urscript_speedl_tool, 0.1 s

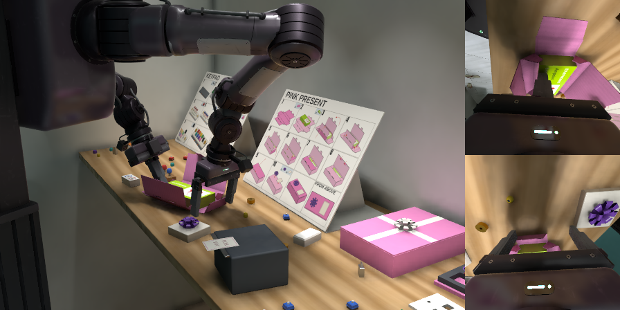R -57 453 1155, -17 98 13, -68 -2 -74, 110. L -197 439 1288, 42 88 -24, 64 -10 76, 0. Base. Camera 1265, 0 27 96, 100 2 0

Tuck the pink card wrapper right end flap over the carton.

speedl(in_tool([-0.079, 0.003, -0.042, 0.00, 0.06, 0.02]), a=5) # right
rq_move(1) # right
speedl(in_tool([0.000, 0.000, 0.000, 0.00, 0.00, 0.00]), a=5) # left
rq_move(255) # left
set_base([0.000, 0.000, 0.00])
